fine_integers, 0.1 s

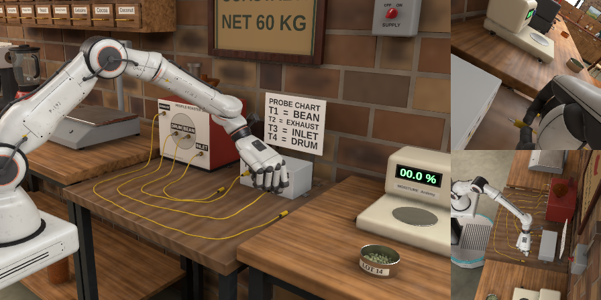R 683 -386 41, 12 -3 -99, -16 -99 1, 0, tips 24 54 154, 26 78 156, 9 64 89, -15 60 80, -31 60 73. Camera -430 -994 580, 78 55 -30, 57 -82 0
68347,-38580,4147,31044,-2544,1851,0,2384,5378,15350,2614,7827,15582,947,6379,8876,-1461,5979,7969,-3132,5957,7252

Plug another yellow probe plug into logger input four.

70381,-38842,4107,31016,-2768,1825,0,2835,7628,14137,3092,5694,14253,949,6382,8866,-1450,5938,8009,-3070,5950,7247
